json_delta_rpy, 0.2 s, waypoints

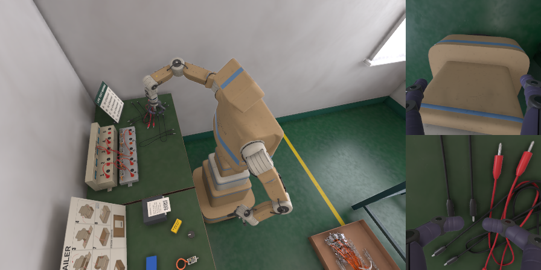R 449 -438 848, -1 -5 -100, 99 -11 0, 22, tips 0 -20 130, 0 19 130. L 26 314 502, -13 -23 -96, 99 7 -15, 126, tips 0 75 146, 0 -74 147. Base. Camera 395 602 1890, -18 -58 -80, -97 26 2

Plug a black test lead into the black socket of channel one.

{"right": {"position": {"x": 0.0, "y": 0.0, "z": -6.0}, "rotation": {"roll": 0.0, "pitch": 0.0, "yaw": 0.6}, "thumb": {"thumb_x": 0.0, "thumb_y": -0.5, "thumb_z": 0.1}, "index": {"index_x": 0.0, "index_y": 0.6, "index_z": -0.3}}, "left": {"position": {"x": -0.4, "y": 0.4, "z": -0.3}, "rotation": {"roll": 0.0, "pitch": -0.2, "yaw": 0.0}}, "base": {"forward": 0.2, "left": 0.0, "turn_left": -0.1}}
